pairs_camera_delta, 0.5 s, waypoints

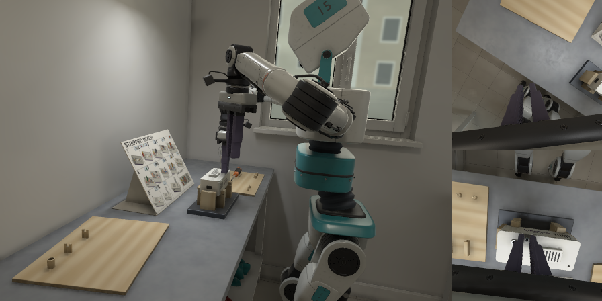R -3 80 1318, -6 98 20, -25 17 -95, 14. L 20 7 886, -7 98 20, -48 -20 86, 15. Base. Camera 486, 6 -98 -20

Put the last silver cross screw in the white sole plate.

R: position x=+1 y=-16 z=-3 rotation rx=+0.1 ry=-0.1 rz=+0.2 | L: position x=+1 y=+0 z=-1 rotation rx=-0.3 ry=+0.6 rz=-0.6 | base forward=+0 left=+0 turn_left=+0.0
